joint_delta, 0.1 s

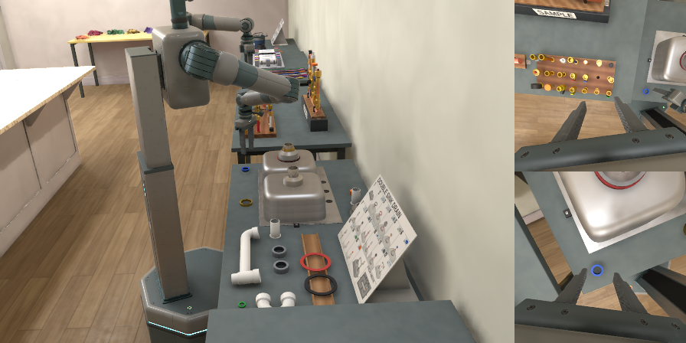R joints 67 -10 -113 93 -114 75 -18, 364 177 126, -1 -1 -100, -78 -62 1, 63. L joints 117 75 -119 109 95 -85 -154, 505 500 427, 0 0 -100, -11 -99 0, 67. Torso joints 849. Base. Camera -315 -1858 984, 31 86 -42, 93 -35 -4

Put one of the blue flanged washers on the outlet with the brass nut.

R446463471404472462470500 L500499500500500500500500 B500500500
